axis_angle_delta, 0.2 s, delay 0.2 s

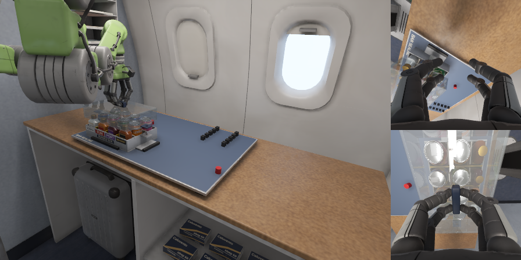R 440 92 178, 1 -1 -100, -100 -1 0, 10, tips 18 -12 146, 18 13 146, -18 13 146, -18 -12 146. L 482 321 187, 10 -15 -98, 82 57 0, 49, tips 19 32 146, 18 -33 146, -18 -33 146, -18 33 146. Base. Camera -151 -629 435, 79 48 -38, 54 -84 5

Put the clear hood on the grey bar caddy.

right position: 0.0 0.0 -1.0; gripper: 0.0; thumb: 0.0 2.2 -1.1; index: 0.1 -3.1 -1.7; middle: 0.1 -3.0 -1.7; ring: 0.1 3.0 -1.6
left gripper: 4.9; thumb: 0.0 0.0 0.0; index: 0.0 0.0 0.0; middle: 0.0 0.0 0.0; ring: 0.0 0.0 0.0
base: 0.0 0.0 0.0
